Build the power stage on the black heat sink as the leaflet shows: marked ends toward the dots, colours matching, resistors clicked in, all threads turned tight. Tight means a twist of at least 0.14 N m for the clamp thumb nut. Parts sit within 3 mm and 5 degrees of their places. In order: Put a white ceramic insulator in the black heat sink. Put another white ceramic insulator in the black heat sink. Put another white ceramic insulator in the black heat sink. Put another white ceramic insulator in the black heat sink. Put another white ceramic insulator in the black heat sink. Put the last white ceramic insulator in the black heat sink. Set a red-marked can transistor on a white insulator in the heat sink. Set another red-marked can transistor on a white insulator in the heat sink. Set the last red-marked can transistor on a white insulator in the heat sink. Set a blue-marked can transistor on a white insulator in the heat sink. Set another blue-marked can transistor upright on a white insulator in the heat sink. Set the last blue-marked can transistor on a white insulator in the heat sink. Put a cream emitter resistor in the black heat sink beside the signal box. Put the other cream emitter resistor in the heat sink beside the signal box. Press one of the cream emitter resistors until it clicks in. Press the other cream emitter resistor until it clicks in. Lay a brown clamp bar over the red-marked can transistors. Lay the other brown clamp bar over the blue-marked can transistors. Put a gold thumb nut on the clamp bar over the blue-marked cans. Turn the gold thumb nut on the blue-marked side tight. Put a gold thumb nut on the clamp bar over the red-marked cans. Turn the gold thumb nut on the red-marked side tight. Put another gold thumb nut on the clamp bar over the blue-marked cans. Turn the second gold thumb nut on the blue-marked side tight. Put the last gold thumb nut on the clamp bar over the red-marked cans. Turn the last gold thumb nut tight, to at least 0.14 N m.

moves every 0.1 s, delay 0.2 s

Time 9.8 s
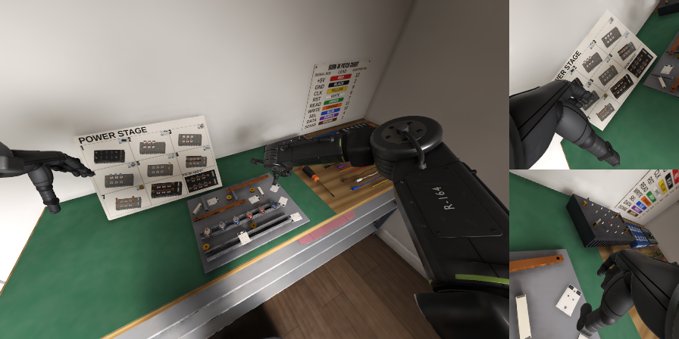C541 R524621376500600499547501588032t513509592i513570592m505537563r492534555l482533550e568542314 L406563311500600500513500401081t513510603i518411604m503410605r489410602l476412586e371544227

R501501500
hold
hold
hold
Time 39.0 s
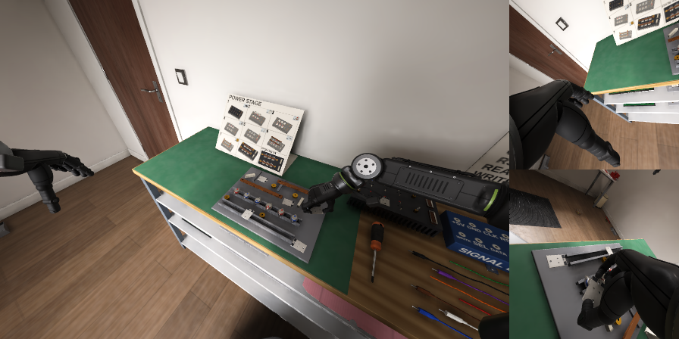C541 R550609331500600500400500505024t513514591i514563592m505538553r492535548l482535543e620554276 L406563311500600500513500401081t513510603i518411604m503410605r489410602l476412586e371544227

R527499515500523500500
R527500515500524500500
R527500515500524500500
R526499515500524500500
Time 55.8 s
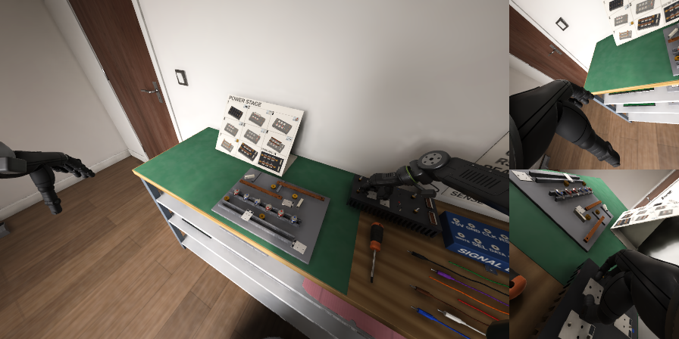C541 R607619352500600500413500549015t514520591i514557592m505538553r492535547l482535542e621555272 L406564311500600500513500401081t513510603i518411604m503410605r489410602l476412586e370544227

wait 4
R498499499
hold
hold
hold
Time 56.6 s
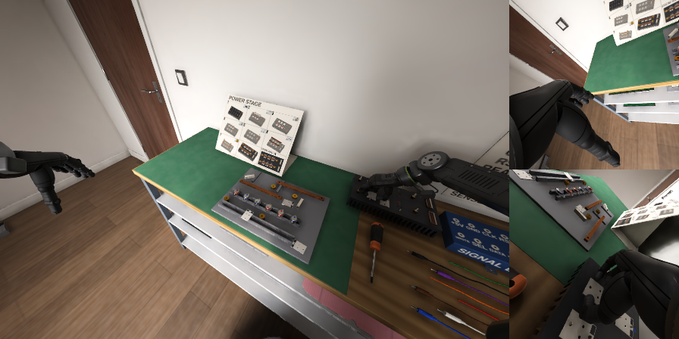C541 R606619352500600500413500549015t514520591i514557592m505538553r492535547l482535542e621555272 L406564311500600500513500401081t513510603i518411604m503410605r489410602l476412586e370544227

hold
R501500500500499500500
R502501500
R502501500500498500500
hold
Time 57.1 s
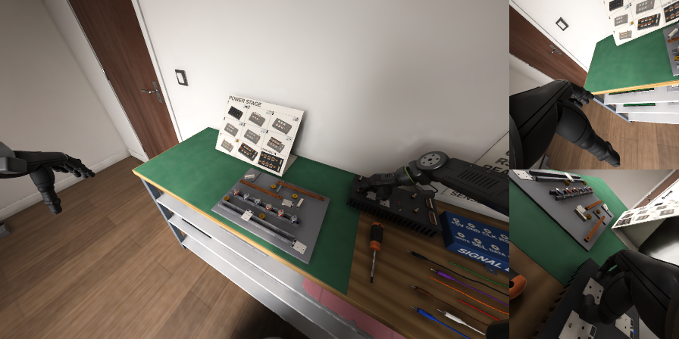C541 R607619352500600500413500549015t514520591i514557592m505538553r492535547l482535542e621555273 L406564311500600500513500401081t513510603i518411604m503410605r489410602l476412586e370544227

hold
hold
R499501498
R499502498
R499503498
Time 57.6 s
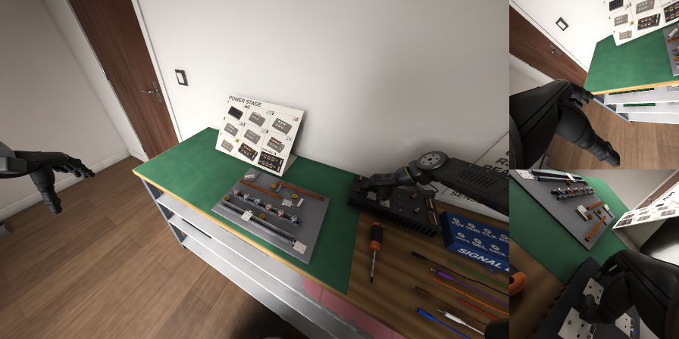C541 R607620352500600500412500548015t514520591i514557592m505538553r492535547l482535542e621555273 L406564311500600500513500401081t513510603i518411604m503410605r489410602l476412586e370544227

R500504499
R500504499
R500504499
R500503499500501500500
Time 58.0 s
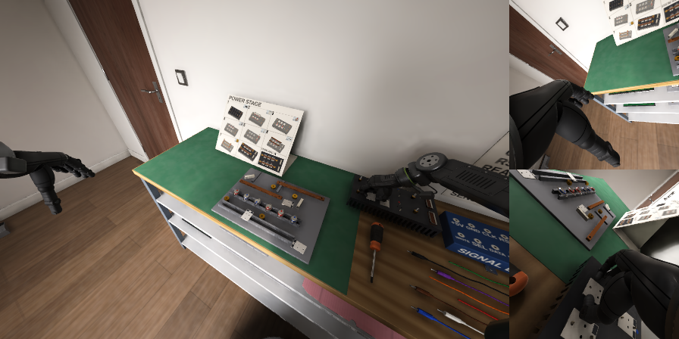C541 R607621352500600500412500548015t514520591i514557592m505538553r492535547l482535542e621556273 L406564311500600500513500401081t513510603i518411604m503410605r489410602l476412586e370544227

R500502499
hold
R499501499
hold
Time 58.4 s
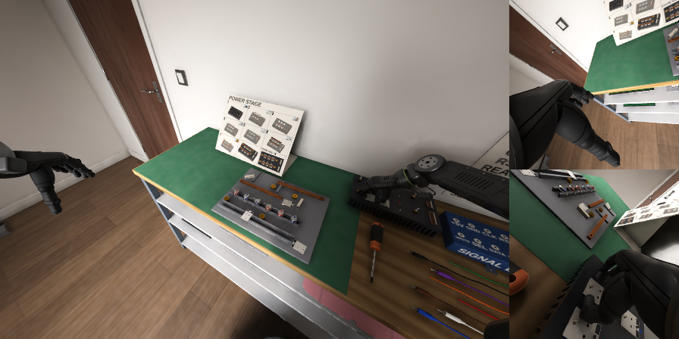C541 R607622352500600500412500548015t514520591i514557592m505538553r492535547l482535542e620556274 L406564311500600500513500401081t513510603i518411604m503410605r489410602l476412586e370544227

hold
hold
Rt500503499i501496499
Rt500501500i500499500
Rt500499500i500501500
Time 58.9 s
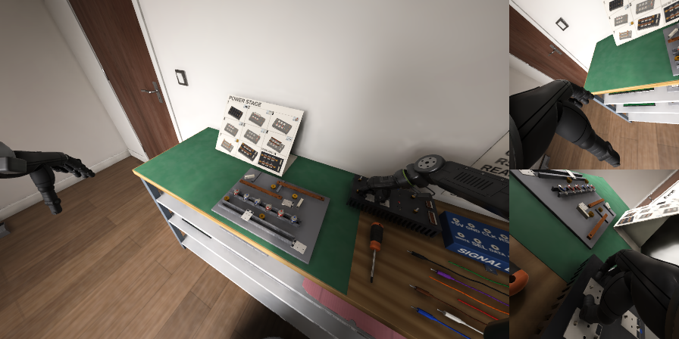C540 R607622352500600500412500548015t514520591i514557592m505538553r492535547l482535542e620556274 L406564311500600500513500401081t513510603i518411604m503410605r489410602l476412586e370544227

Rt500498500i500502500
Rt500497500i500503500
Rt499496500i499504500
Rt499493500i498508500m500499503r500500501l500499503
Ri499508500m500499506r500499505
Rt500496499i499507500m500499507r500499504l501498505
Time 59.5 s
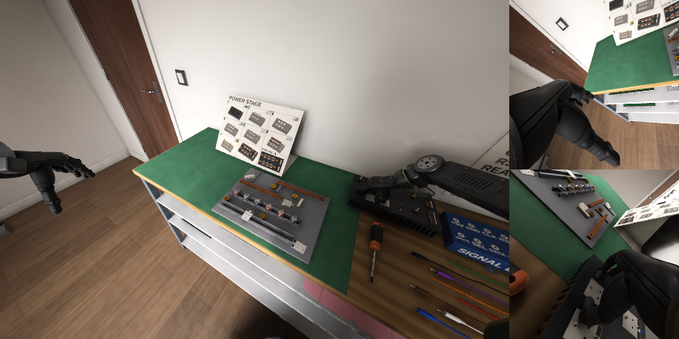C541 R607622352500600500412500548021t513515591i514561591m505537553r492535547l482535543e620556274 L406564311500600500513500401081t513510603i518411604m503410605r489410602l476412586e370544227

Rt500498499i499505500m500500505r500498504l500499502
Rt501501500i500501501m500500504r500499505l500499505
Rt501506499i501494499m500500502r500500503l500500503
R500497499t501513498i502487497m500500498r500501500l501500500
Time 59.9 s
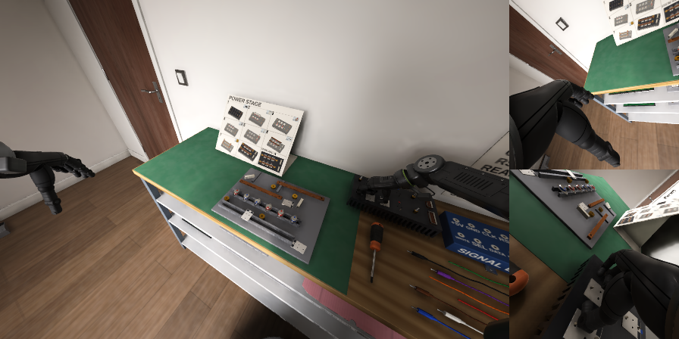C541 R607622352500600500412500548027t513512590i513567591m505536561r492533552l482533547e620556274 L406564311500600500513500401081t513510603i518411604m503410605r489410602l476412586e370544227

R500493499t501518495i503483494r500500497
R500484499t499497501i499503502m500500501r500500502l500500501
R500476499r500500502l500500502
R491470498t499489503i498511504r500500502
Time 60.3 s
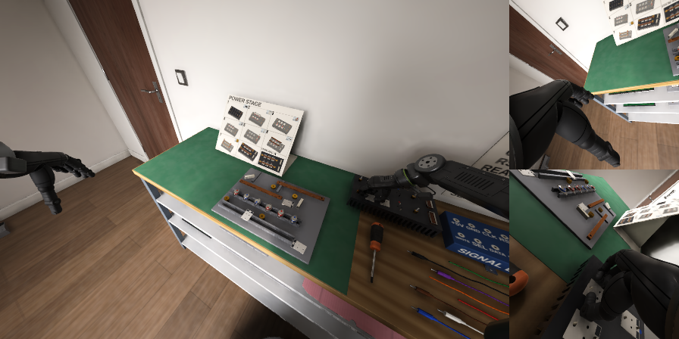C541 R607621352500600500412500548007t514526588i515553588m505536560r492534553l482533548e621556273 L406564311500600500513500401081t513510603i518411604m503410605r489410602l476412586e370544227

R476468496r500500501
R460473494
R446482492500501500500
R438491491
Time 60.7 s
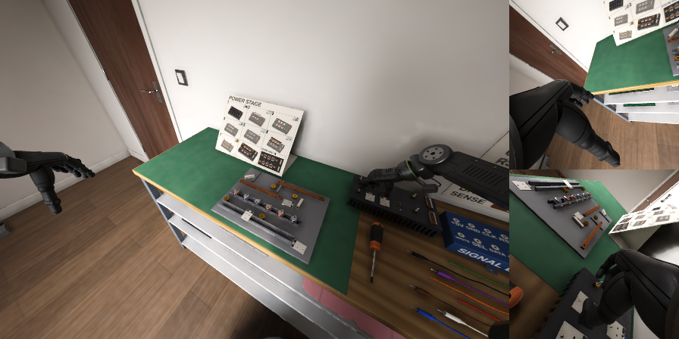C541 R600611351500600500412500548023t513515591i513564592m505536562r492534555l482533550e622554270 L406564311500600500513500401081t513510603i518411604m503410605r489410602l476412586e370544227

R434496491e498495504 Le501499500
R432498491500501501500
R432499490
R432499490
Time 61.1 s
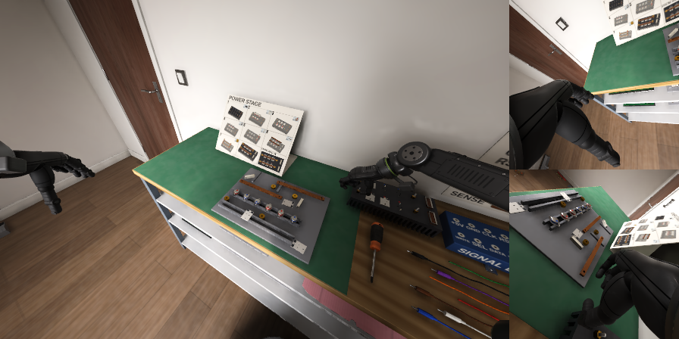C541 R579608349501600500413501549023t513515591i513564592m505536562r492534555l482533550e622552270 L406563311500600500513499401081t513510603i518411604m503410605r489410602l476412586e370544227

R433499490500501500500
R433499490e485491527
R433499490500501501500e482490530
R433499490e478487533
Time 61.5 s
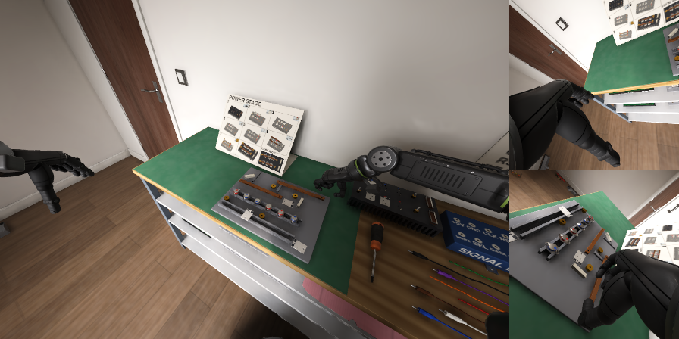C541 R556608346501600500414501550023t513515591i513564592m505536562r492534555l482533550e619550277 L406563311500600500513500401081t513510603i518411604m503410605r489410602l476412586e370543227

R433500490501501501500e475489535
R433499490e470489537
R433499490500501501500e466491538
R433499490500501501500e461490538
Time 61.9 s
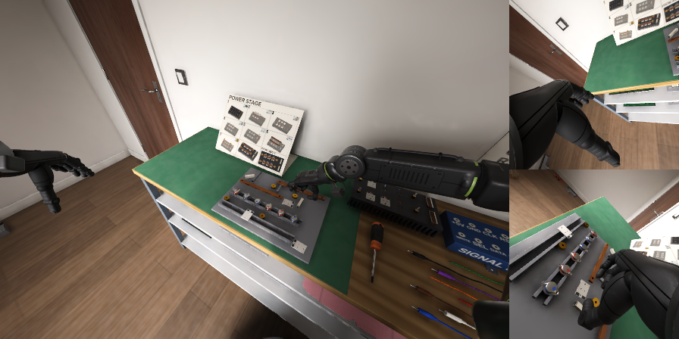C541 R534608343501600500414501551023t513515591i513564592m505536562r492534555l482533550e611546288 L406563311500600500513500401081t513510603i518411604m503410605r489410602l476412586e371544227

R433499490
R433501490500502501500
R434503490
R441512491
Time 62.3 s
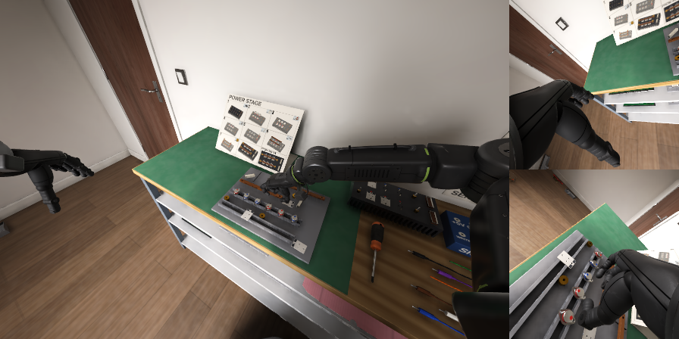C541 R511608340501600500415501552023t513515591i513564592m505536562r492534555l482533550e597542301 L406563311500600500513499401081t513510603i518411604m503410605r489410602l476412586e371543227

R452525493501501501500
R469534495e469518517
R484532497e482518510
R495524499
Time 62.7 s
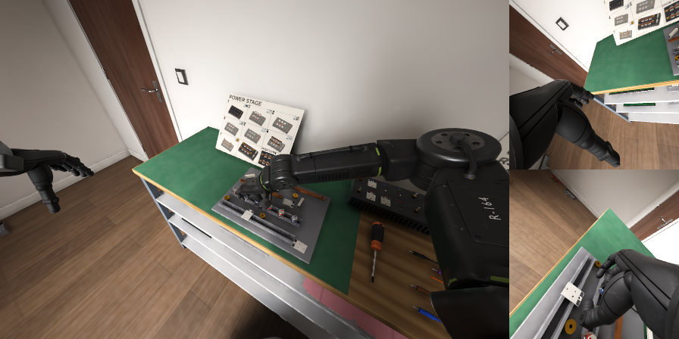C541 R493615338501600500415501553023t513515591i513564592m505536562r492534555l482533550e583546310 L406563311500600500513500401081t513510603i518411604m503410605r489410602l476412586e371543227

R500516499
R501510499
hold
hold
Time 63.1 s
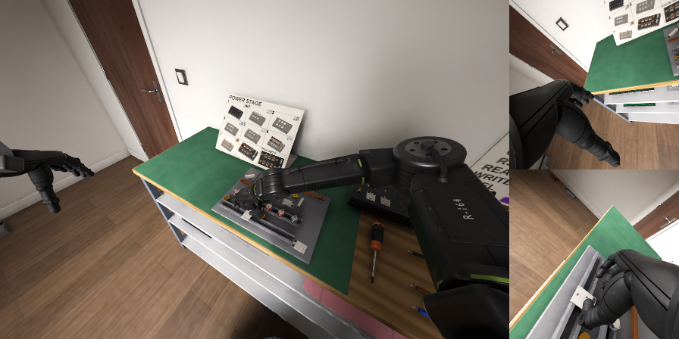C541 R491622338500600500415500553023t513515591i513564592m505536562r492534555l482533550e580550312 L406563311500600500513500401081t513510603i518411604m503410605r489410602l476412586e371544227

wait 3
R502500499
R503500500
hold
hold
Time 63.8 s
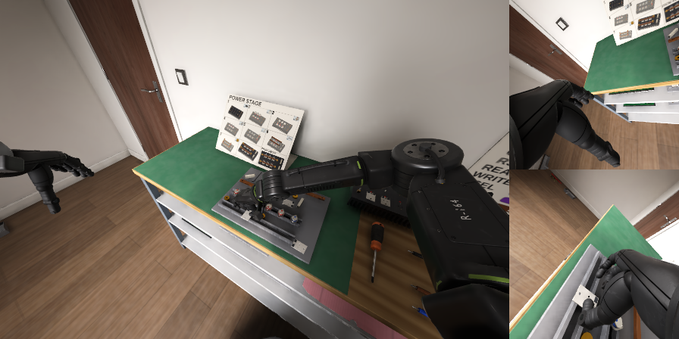C541 R492622338500600500415500553023t513515591i513564592m505536562r492534555l482533550e580551312 L406563311500600500513500401081t513510603i518411604m503410605r489410602l476412586e371544227

hold
hold
R502505498
R502511497500499500500
R502516497
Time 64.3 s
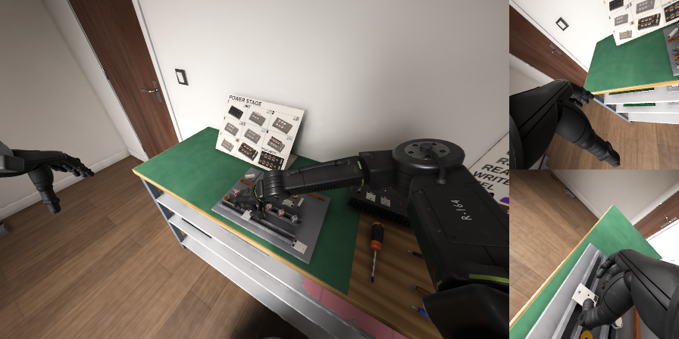C541 R492623338500600500415500553023t513515591i513564592m505536562r492534555l482533550e581551311 L406563311500600500513500401081t513510603i518411604m503410605r489410602l476412586e371544227

R502517497
R501513499
R501509499
R501505499
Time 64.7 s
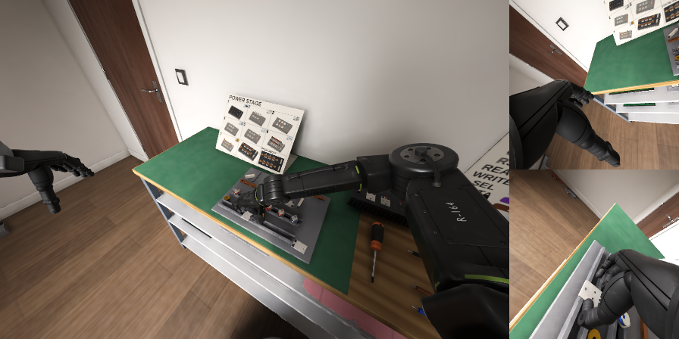C541 R492628337500600500415500553023t513515591i513564592m505536562r492534555l482533550e580555312 L406563311500600500513500401081t513510603i518411604m503410605r489410602l476412586e371544227

hold
hold
R501501499
hold
